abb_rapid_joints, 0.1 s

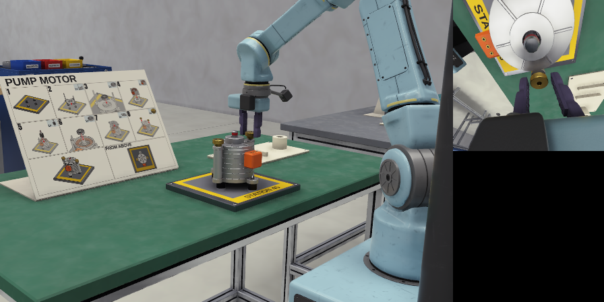R joints 34 22 32 109 -32 62 -100, 504 -69 139, 0 -1 -100, 100 -1 0, 34. Torso joints 482. Camera -304 899 382, 66 -71 -23, -73 -69 2
MoveAbsJ [33.8,22.2,32.4,108.9,-31.9,62.1,-100.3], vmax, fine, tool0;
g_MoveTo 33.6;
Set_torso [481.9];

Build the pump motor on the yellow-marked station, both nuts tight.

MoveAbsJ [38.3,23.7,37.5,108.2,-35.1,63.5,-124.3], vmax, fine, tool0;
